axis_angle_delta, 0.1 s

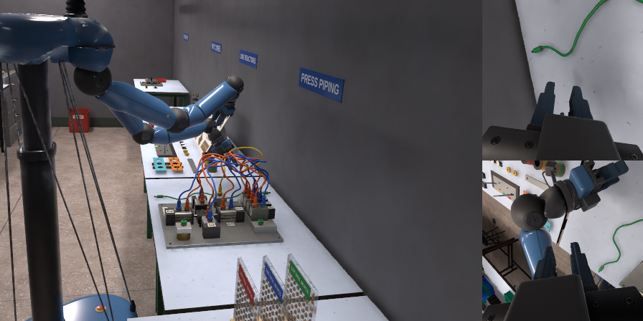R 596 195 1135, -15 58 -80, 39 -71 -58, 24. L 700 233 907, 47 -40 -79, -69 39 -61, 24. Base. Camera 86 -1723 1559, 30 91 -29, 95 -30 7

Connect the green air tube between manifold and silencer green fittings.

right position: 0.0 0.1 0.0; rotation: -0.99 -0.02 0.17 0.1
left position: 0.0 0.1 0.0
base: -0.3 2.5 -5.8
